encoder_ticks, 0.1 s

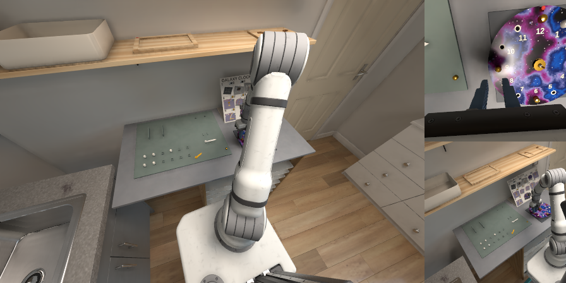R joints 33 27 116 0 36 -27, 455 -253 90, 1 -1 -100, -8 -100 1, 24. Torso joints 578. Base. Head -21 50. Camera -4 122 705, 60 -23 -76, -36 -93 0
2418,2355,3372,2042,2459,1737,24,578,0,0,2048,1806,2615

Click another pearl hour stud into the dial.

2343,2340,3401,2047,2445,1808,25,578,0,0,2048,1806,2614
